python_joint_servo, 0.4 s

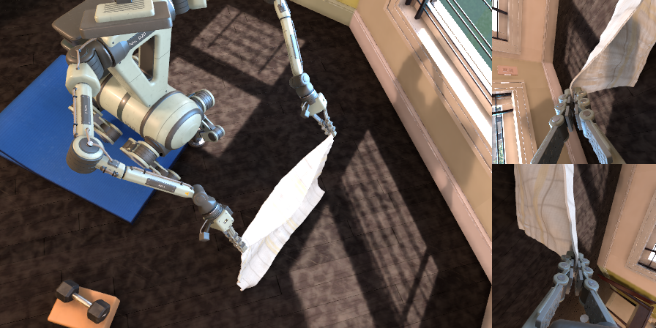R joints 96 43 -124 80 55 -31 -23, 776 -292 451, 69 1 -72, 72 0 69, 2. L joints 99 43 -132 84 -146 25 -155, 774 293 450, 76 -4 -64, -59 -43 -68, 2. Torso joints 11. Camera 1000 -649 1728, -27 42 -87, 80 60 4
right.servo_j([1.675, 0.755, -2.160, 1.402, 0.953, -0.546, -0.407])
right.gripper.move(0.002)
left.servo_j([1.728, 0.754, -2.311, 1.461, -2.552, 0.441, -2.702])
left.gripper.move(0.002)
torso.move(0.011)

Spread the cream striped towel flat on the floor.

right.servo_j([1.553, 0.834, -2.160, 1.543, 0.722, -0.572, -0.224])
right.gripper.move(0.000)
left.servo_j([1.661, 0.789, -2.364, 1.557, -2.550, 0.465, -2.705])
left.gripper.move(0.000)
torso.move(0.014)
